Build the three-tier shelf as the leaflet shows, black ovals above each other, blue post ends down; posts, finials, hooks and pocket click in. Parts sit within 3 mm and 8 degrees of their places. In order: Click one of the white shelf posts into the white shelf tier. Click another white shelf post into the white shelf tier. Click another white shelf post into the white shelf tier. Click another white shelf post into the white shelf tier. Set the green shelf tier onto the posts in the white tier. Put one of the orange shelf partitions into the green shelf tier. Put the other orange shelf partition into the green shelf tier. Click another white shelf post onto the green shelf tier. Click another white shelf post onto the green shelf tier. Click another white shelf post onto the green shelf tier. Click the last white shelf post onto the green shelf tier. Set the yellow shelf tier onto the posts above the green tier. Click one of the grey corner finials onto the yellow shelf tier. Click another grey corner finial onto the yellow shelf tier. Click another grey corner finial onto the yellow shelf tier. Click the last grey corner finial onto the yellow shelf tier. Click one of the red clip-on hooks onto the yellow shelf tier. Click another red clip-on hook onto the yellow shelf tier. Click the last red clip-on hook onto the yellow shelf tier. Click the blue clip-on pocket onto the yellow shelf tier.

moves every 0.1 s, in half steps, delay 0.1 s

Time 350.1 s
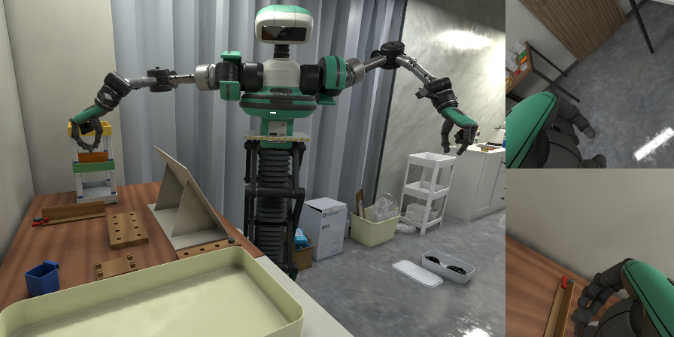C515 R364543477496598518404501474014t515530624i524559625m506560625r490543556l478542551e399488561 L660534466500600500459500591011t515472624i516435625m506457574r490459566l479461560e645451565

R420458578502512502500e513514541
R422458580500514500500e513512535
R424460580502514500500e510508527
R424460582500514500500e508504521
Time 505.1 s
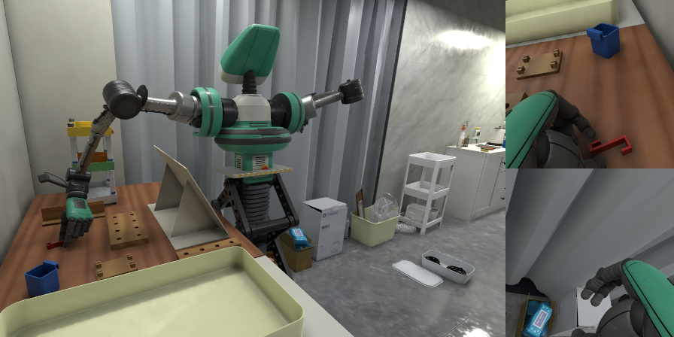C515 R574547675500600500489500599036t515521624i524573626m506573626r490540566l479539560e610490573 L352617448471590469425499566013t515473625i515434626m507457574r490460566l478461559e396507473

L505502504472500526500
L505502504472500526500
L504504506472500526500
L503504504475500526500
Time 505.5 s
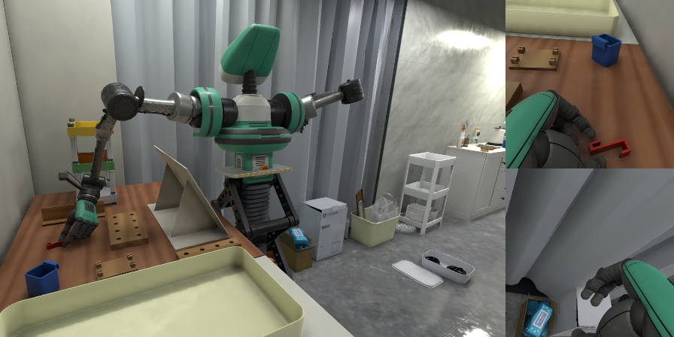C515 R574547675500600500489500599036t515521624i524573626m506573626r490540566l479539560e610490573 L353616449455575452426498567013t515473625i515434626m507457574r490460566l478461559e392509476

L501502503480500519500
L502500501485500513500
L501500503492500507500
hold
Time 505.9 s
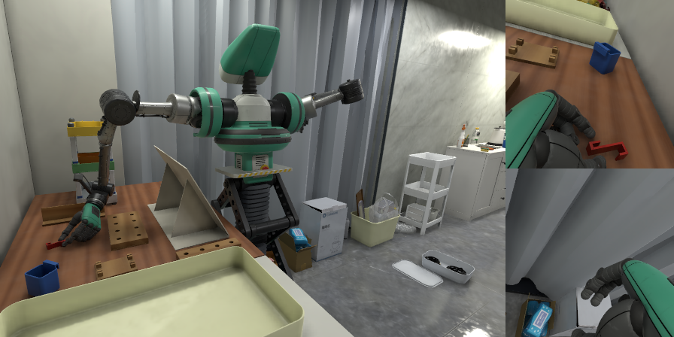C515 R574547675500600500489500599036t515521624i524573626m506573626r490540566l479539560e610490573 L353616449446561442426498567013t515473625i515434626m507457574r490460566l479461559e388513480

hold
L500504500
L502506501t500496500i500505500
Lt500494500i500507500
Lt500494500i500508500
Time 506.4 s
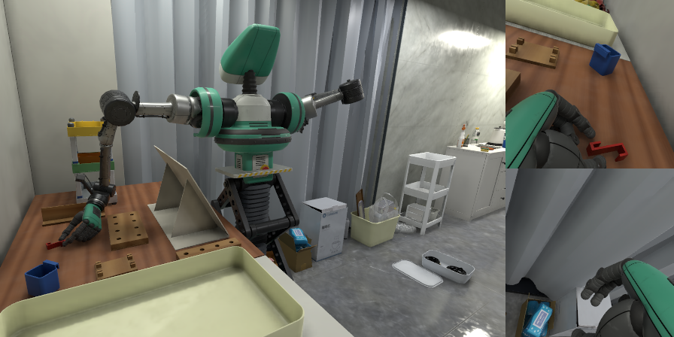C515 R574547675500600500489500599036t515521624i524573626m506573626r490540566l479539560e610490573 L353616449445559441426498567012t515473625i515434626m507457574r490460566l479461559e388514481

Lt500494500i501508500
Lt500494500i501508500
Lt500494500i501508499
Lt500496499i501506498
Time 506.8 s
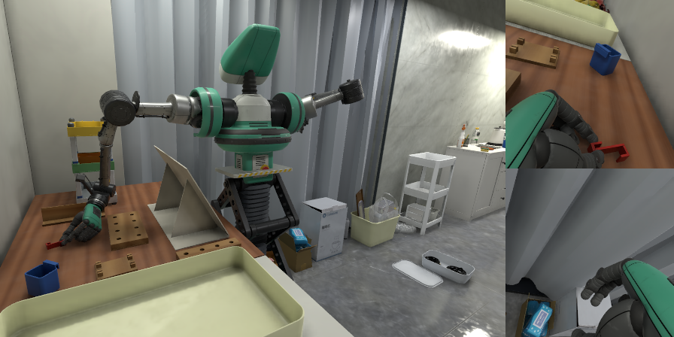C515 R574547675500600500489500599036t515521624i524573626m506573626r490540566l479539560e610490573 L353616449445560441426498567001t515466625i516443627m507456574r490460566l479461559e388514481

Lt501491496i502510496m500500497r500499498l500500499
Lt501488495i502512495r500500497l500500497
Lt501486495i501509496m500500497
Lt501487496i501506497m500500497r500500497l500500497
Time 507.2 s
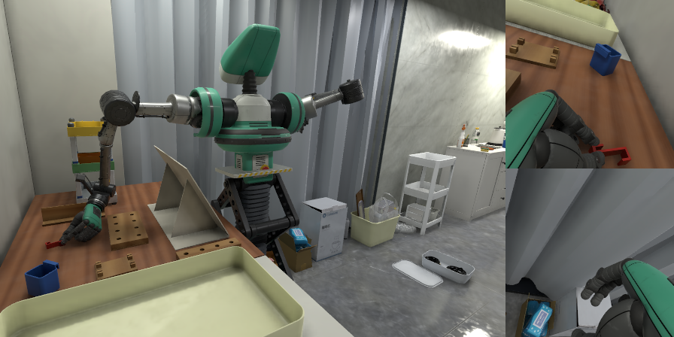C515 R574547675500600500489500599036t515521624i524573626m506573626r490540566l479539560e610490573 L353616449445559441426498567001t515468625i517448626m507456572r490460564l479461558e388514481

L499504502i501506497m500500497r500500497
hold
Lt502486496i501506497m500500497r500500497l500499498
L499498502500500500500
L497490501502502496500i501506497m500500497r500499497l500499498
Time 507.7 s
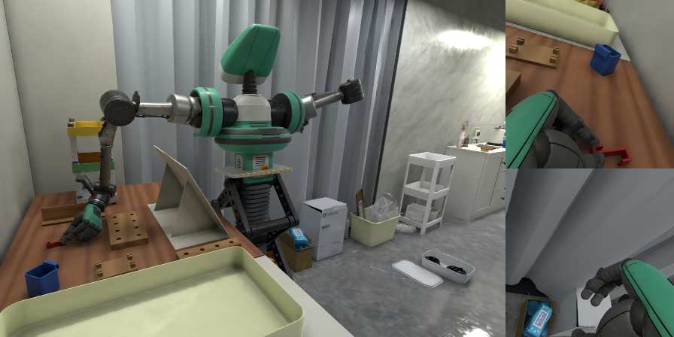C515 R574547675500600500489500599036t515521624i524573626m506573626r490540566l479539560e610490573 L353616449445559441426498568001t515468625i516448626m507456568r491460560l480461554e388514481

L496482500506506492500
L496480498512510484500t502489497i501503498m500500497l500499498e527470471
L497482496517516477500t501492498i500501499m500499499r499498500l499499500
L495484496519518474500i500501499m500499501
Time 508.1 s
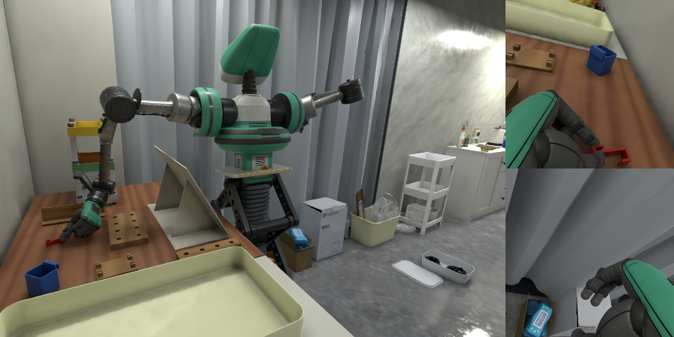C515 R573547675500600500489500599036t515521624i524573626m506573626r490540566l479539560e610490573 L353614449446565446429500570001t515468625i516448626m507456565r491459558l479459552e391510478

L495484496517520473500t501491498i500501499m500500502r499499502l500501502
L495484497517520473500i500502499m500500502
L493484497518518471500
L493486497518518471500
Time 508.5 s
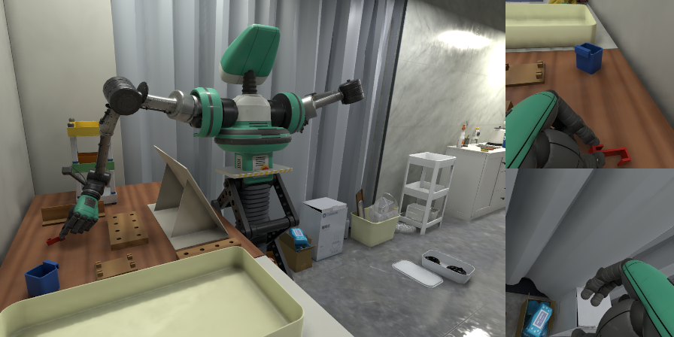C515 R574547675500600500489500599036t515521624i524573626m506573626r490540566l479539560e610490573 L352611449454580462439502579002t515468625i516447626m507456566r490458559l479460553e397503473

L494486495516518470500
L493488497516520470500e519486487
L493490497515520469500
L492490498515520469500
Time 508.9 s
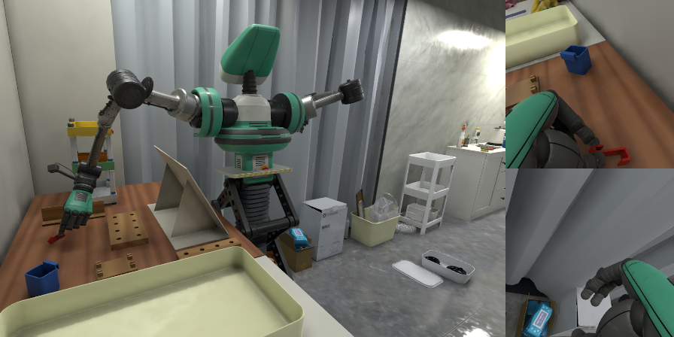C515 R574547675500600500489500599036t515521624i524573626m506573626r490540566l479539560e610490573 L351609449468592478451504587002t515468625i516447626m507456567r490458559l479460554e401499470

L492492498513518468500
L492492498511518468500
L492494498509520467500
L489494499507520466500
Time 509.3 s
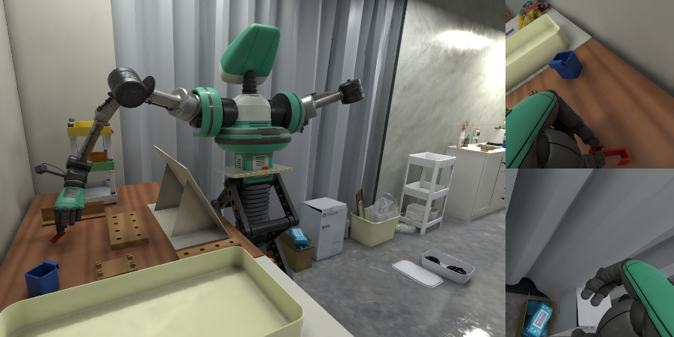C515 R574547675500600500489500599036t515521624i524573626m506573626r490540566l479539560e610490573 L350608449487599490464505593002t515468625i516447626m507456567r490458559l479460554e402498470

L489496499507520466500
L491498500506518465500
L491498500503518466500
L491498500503518466500
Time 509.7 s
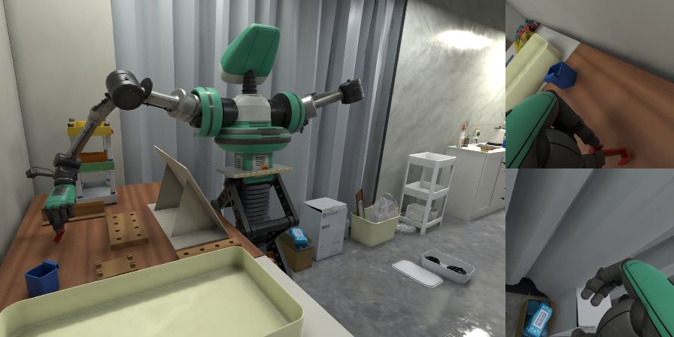C515 R574547675500600500489500599036t515521624i524573626m506573626r490540566l479539560e610490573 L349607449507600495477506597002t515468625i516447626m507456567r490458559l479460554e398500472

L491500500503520466500
L493502501503520466500
L492502503500520467500
L490500502500518467500
